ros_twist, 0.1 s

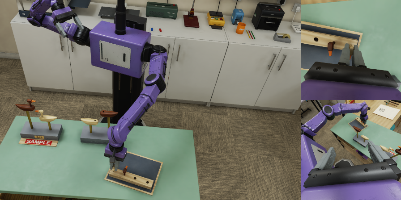R 312 -153 1283, 34 73 -59, 90 -44 -2, 94. L 708 255 847, 18 1 -98, 3 -100 -1, 13. Base. Camera 1422 572 2015, -72 -18 -67, -32 94 9

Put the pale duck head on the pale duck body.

right_twist: {linear: {x: 0.000, y: 0.000, z: 0.000}, angular: {x: 0.00, y: 0.00, z: 0.00}}
right_gripper: {position: 0.094}
left_twist: {linear: {x: -0.010, y: -0.008, z: 0.110}, angular: {x: 0.00, y: 0.00, z: -0.13}}
left_gripper: {position: 0.000}
cmd_vel: {linear: {x: 0.000, y: 0.000}, angular: {z: 0.00}}
